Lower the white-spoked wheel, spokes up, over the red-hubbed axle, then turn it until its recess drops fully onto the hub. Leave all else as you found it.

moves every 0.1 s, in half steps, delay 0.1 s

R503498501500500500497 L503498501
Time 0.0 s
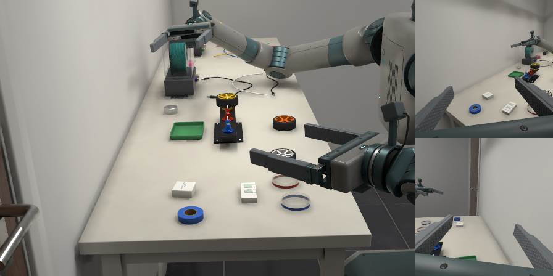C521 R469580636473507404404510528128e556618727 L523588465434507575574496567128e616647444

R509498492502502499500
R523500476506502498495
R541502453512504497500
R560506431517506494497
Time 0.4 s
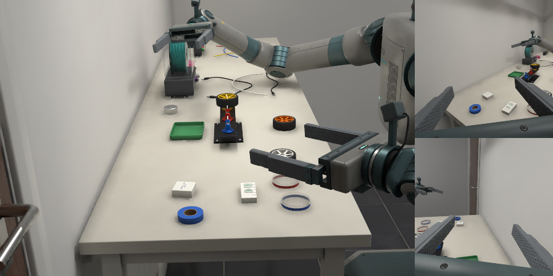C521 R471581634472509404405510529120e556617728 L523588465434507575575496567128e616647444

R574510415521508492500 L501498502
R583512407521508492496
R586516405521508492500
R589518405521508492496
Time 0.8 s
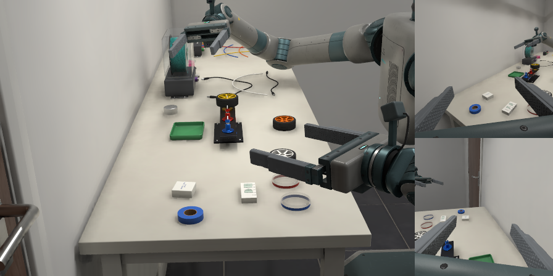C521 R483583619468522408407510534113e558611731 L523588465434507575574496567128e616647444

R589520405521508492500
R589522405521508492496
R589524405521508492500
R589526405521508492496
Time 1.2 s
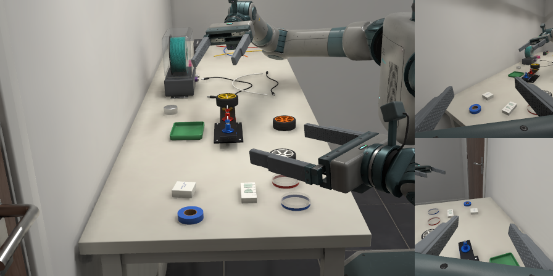C521 R498586603465535413409510541105e555602731 L523588465434507575574496567128e616647444

R587528406521508492500
R587532406521508492497
R586536408522508490500
R585540410522508490496
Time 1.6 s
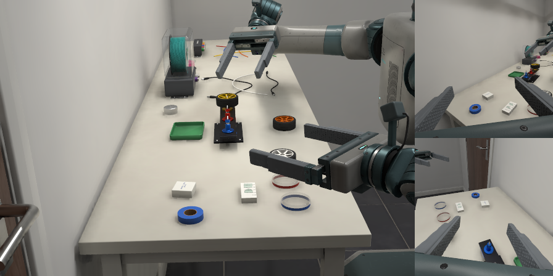C521 R513592586463547420412509546098e543595720 L523588465434507575574496567128e616647444

R582544410524510489500
R581550411525510491496e418448348
R577558413527510490500e429444332
R574566415529512489500e439448326
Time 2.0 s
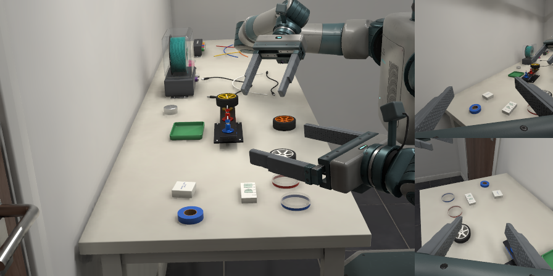C521 R527600571461560430415506553090e528587697 L522588465434507575574496567128e616647444

R562578423530512488500
R549586431532512487500
R529582448527510490500
R515566467519508493500
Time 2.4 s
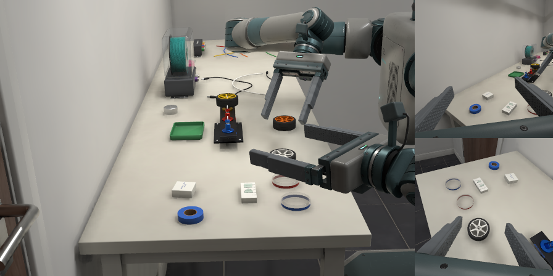C521 R536614557462574445419502559090e519580668 L523588465434507575574496567128e616647444

R505544482
hold
R503506501502500499500
hold
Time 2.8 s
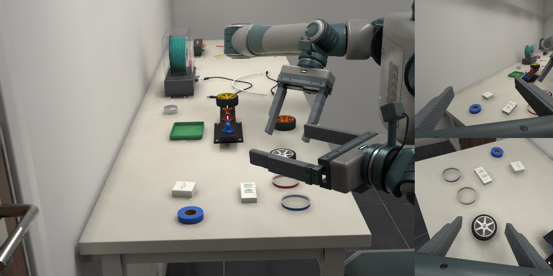C521 R537622554462578451421500562090e518583657 L523588465434507575574496567128e616647444

R503498501
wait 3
R502498503
R502496503
hold
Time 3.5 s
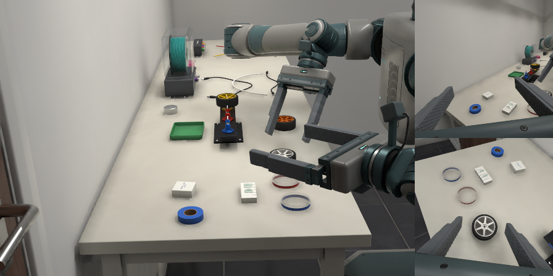C521 R537622554462579451421500562090e518582657 L523588465434507575574496567128e616647444

R504496502
R504498502
hold
hold
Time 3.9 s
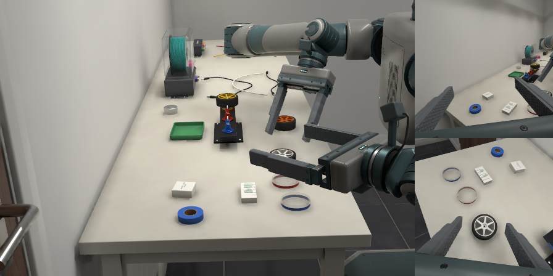C521 R538621554462579451421500562090e518582657 L523588465434507575574496567128e616647444

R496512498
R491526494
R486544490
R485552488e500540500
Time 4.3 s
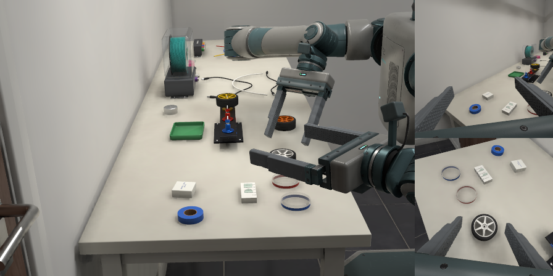C521 R537624553462579451421500561090e518584657 L523588465434507575574496567128e616647444

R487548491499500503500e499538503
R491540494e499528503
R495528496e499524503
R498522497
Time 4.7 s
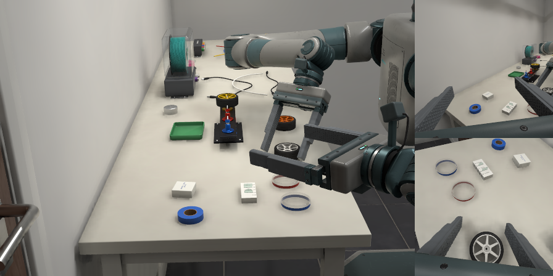C521 R534632551462578451421500561090e518590657 L523588465434507575574496567128e616647444

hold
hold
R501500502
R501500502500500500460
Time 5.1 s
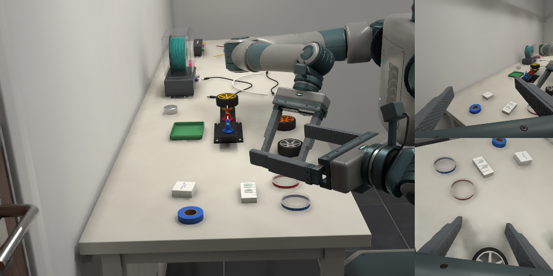C521 R534635551461578451421499561090e518592656 L523588465434507575574496567128e616647443

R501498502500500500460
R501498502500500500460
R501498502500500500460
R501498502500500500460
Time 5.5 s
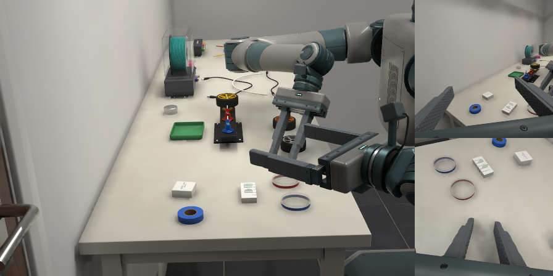C521 R534635551462578451421500561028e518593656 L523588465434507575574496567128e616647443

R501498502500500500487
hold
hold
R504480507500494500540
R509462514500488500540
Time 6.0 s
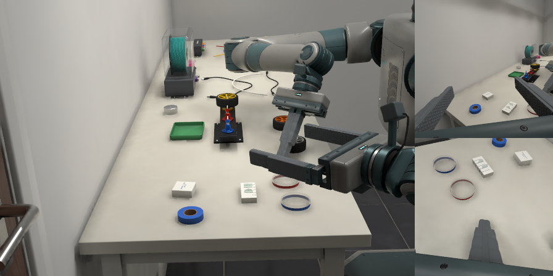C521 R534635551462579451421500561000e518593656 L523588465434507575574496567128e616647443

R515442531500480500540
R522432550500474500540
R532436572502468499540
R539448587502466499518e523464618
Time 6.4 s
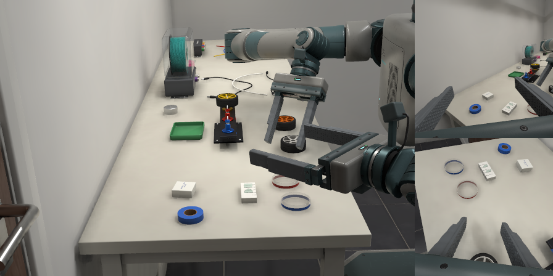C521 R536625556468579447414499551082e519587664 L523588465434507575575496567128e616647443

R541470595502466499500
R542488592502468499500
R536504575501476497500
R527510554
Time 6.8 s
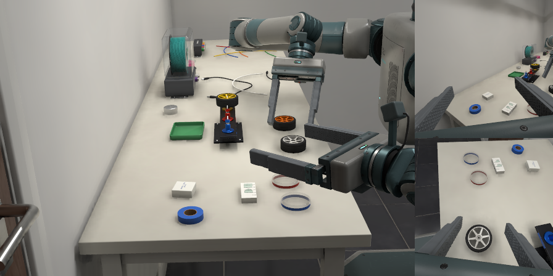C521 R543620572479579443406499534089e523583684 L523588465434507575574496567128e616647444

R515508531
R510504515
hold
hold
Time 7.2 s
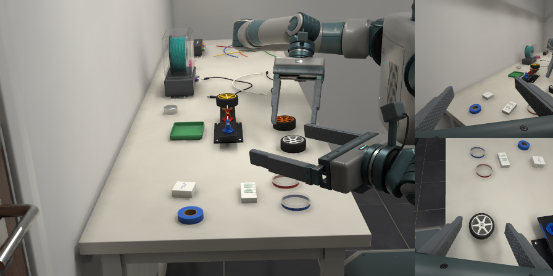C521 R545622577482579442405500530089e526586693 L523588465434507575574496567128e616647444

hold
R500518493
R498538482
R497554476
R496556479501500502500
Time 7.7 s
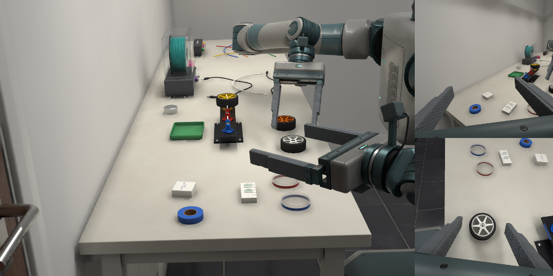C521 R545626575482580442405500530089e526588691 L523588465434507575574496567128e616647444

R498548485
R499536491e499526487
R500520496500500500500
hold
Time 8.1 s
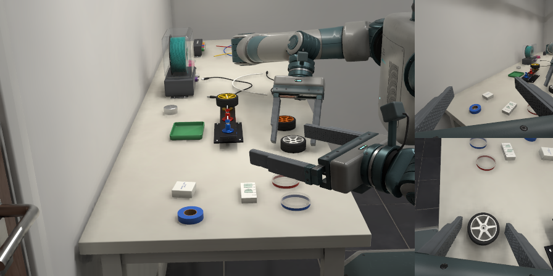C521 R544634572481580443405499530089e525596688 L523588465434507575574496567128e616647444

R503502501
R503500501500500500460
R503498501500500500460
R501498502500500500460
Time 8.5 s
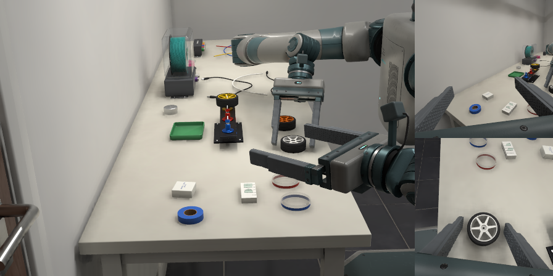C521 R544635572482580443405500530069e525596688 L523588465434507575574496567128e616647444

R501498502500500500490
R501498502500500500490
R502498503500500500490
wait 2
R503498501
hold
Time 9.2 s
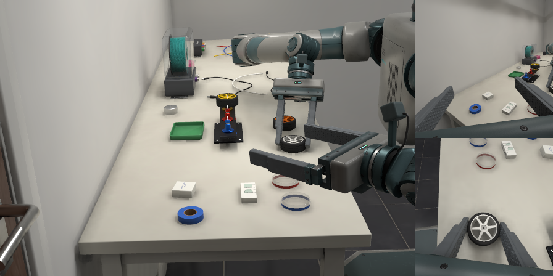C521 R544635572482580443405500530064e525596688 L523588465434507575574496567128e616647444

hold
R501476502
R501452502
R498416504
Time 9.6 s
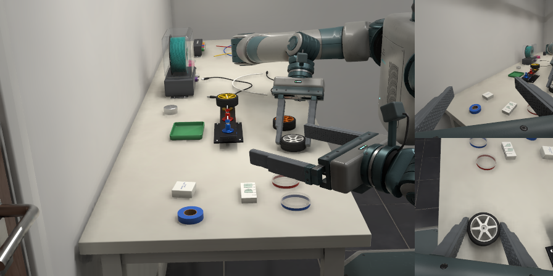C521 R544633572482580443405500530064e524596687 L522588465434507575574496567128e616647444

R494392509500502500500e500410507 Le500498500
R474384526500510500500e511406524
R451394546500518500500e523418547
R424426567500528500500e533448567
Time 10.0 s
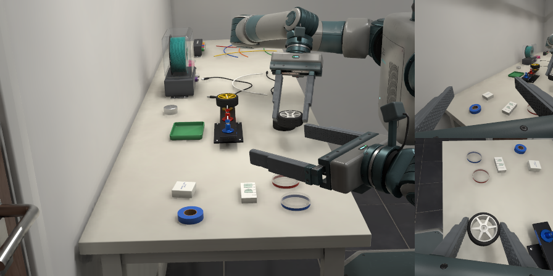C521 R541616574480580444406500533064e524582688 L523588465434507575574496567128e616647444

R407456581498536501500 L502496503
R396480590498540501500
R393494592500542500500
R391498593501542502500
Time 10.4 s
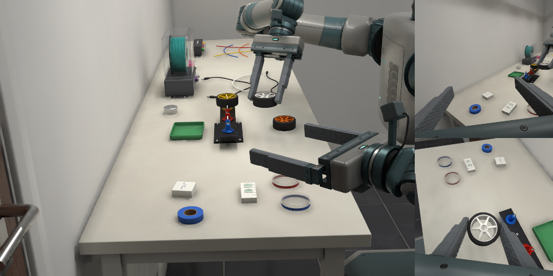C521 R525608588469580448414500552064e531576701 L523588466434507575574496567128e616647444

R394500591501540502500
R408508580501530502500
R428518565501520502500e528518544
R453530542
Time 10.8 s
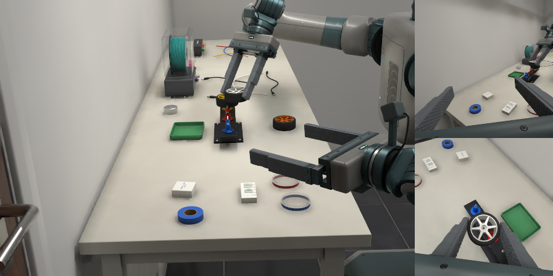C521 R507609602459580456427500568064e537579712 L523588465434507575574496567128e616647444

R476536525
R490528511
hold
hold
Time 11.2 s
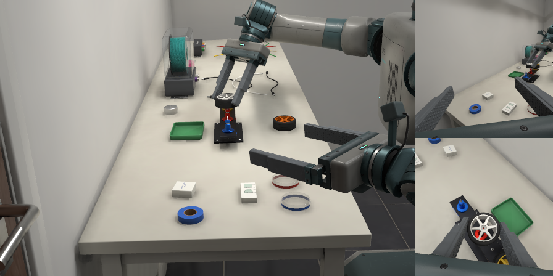C521 R502615606457580458429500570064e539582716 L523588465434507575574496567128e616647444

hold
R504504500
R506510501
R506514501
R504514502
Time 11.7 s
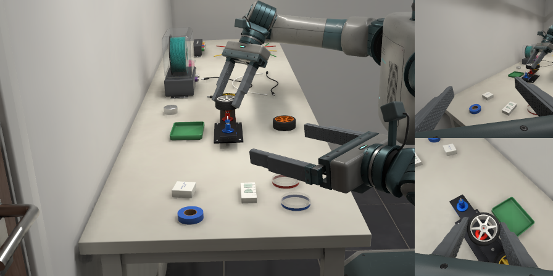C521 R503616606457580458429499570064e539583716 L523588465434507575574496567128e616647444

R503512501
R501512502
R501512502
R501514502
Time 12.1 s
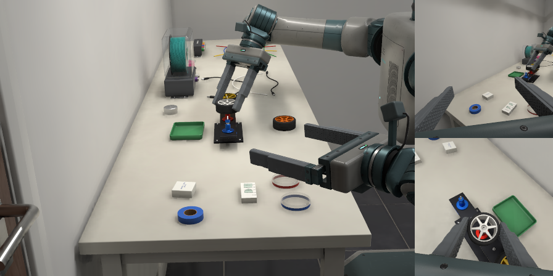C521 R503618606457580458429499570064e539585716 L523588465434507575574496567128e616647444

hold
hold
hold
R501502502500514500500
R502504503500526500500
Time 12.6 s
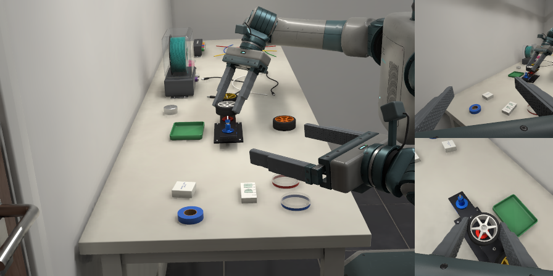C521 R503620606457580458429499571064e540586716 L523588465434507575574496567128e616647444

R502504503500534500500
R501506502499532498500
R502506503499530498500
R501506502499526498500
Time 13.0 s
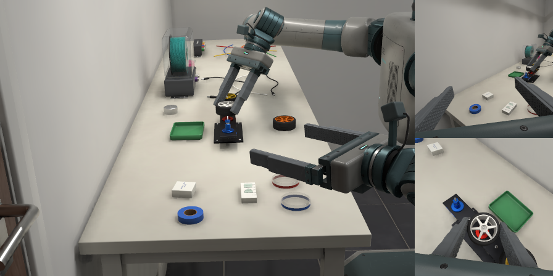C521 R502620606450580465442499581064e537585712 L523588465434507575574496567128e616647444

R501506502499520498500
R503506501499516498500
R503510501
R503512501
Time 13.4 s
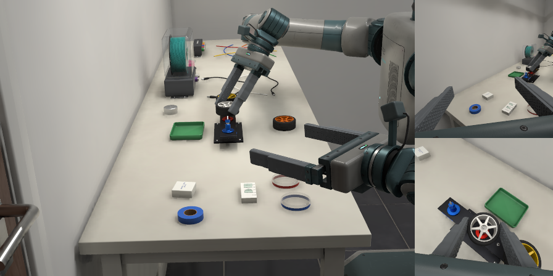C521 R502620606446579472453500588064e534584708 L523588465434507575574496567128e616647444

hold
hold
R503504501
hold
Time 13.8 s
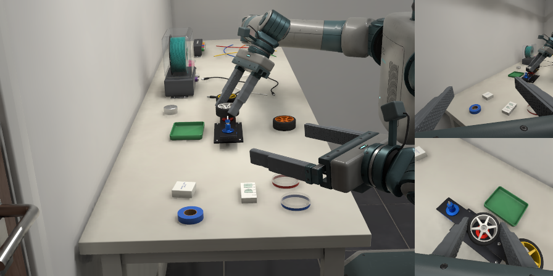C521 R502621606446579473455500589064e534585707 L523588465434507575574496567128e616647444

hold
R503502501
R503500501502500499510e498494497
Re498494497
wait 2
R504492502
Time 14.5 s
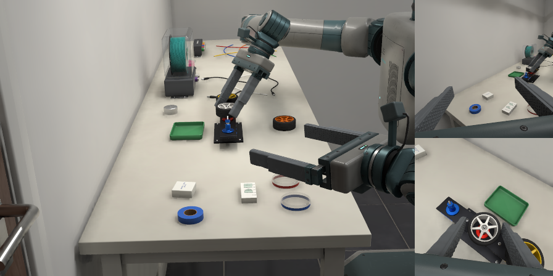C521 R502621606446580473455499589074e533584707 L523588465434507575574496567128e616647444

R505480504
R509462506
R515434509
R524412511e508434505
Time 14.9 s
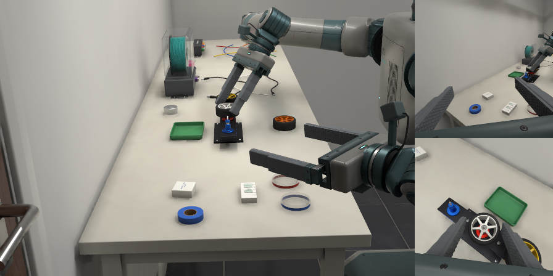C521 R503618607446580473455499589074e534582707 L523588465434507575574496567128e616647444

R530396514
R537390517
R539390520
R540398522500500500540
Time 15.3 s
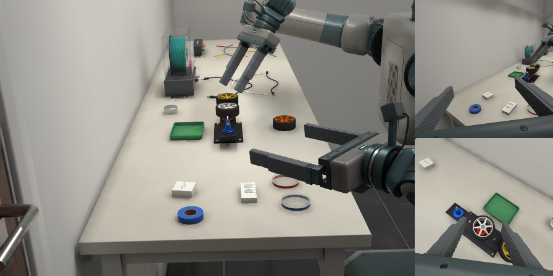C521 R507602609446580473455499589074e535570708 L523588465434507575574496567128e616647444

R535416518499500498540
R529438515500500500540
R518464510500500500540
R509482506500500500540
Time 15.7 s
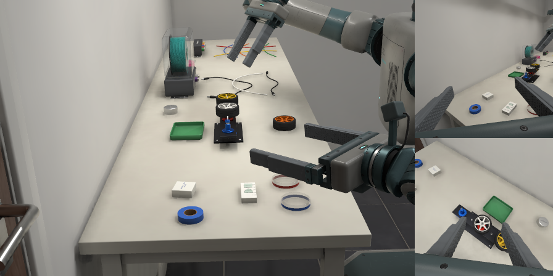C521 R513587612446580473455500589074e538560709 L523588465434507575574496567128e616647444

R502494503500500500537
hold
hold
hold
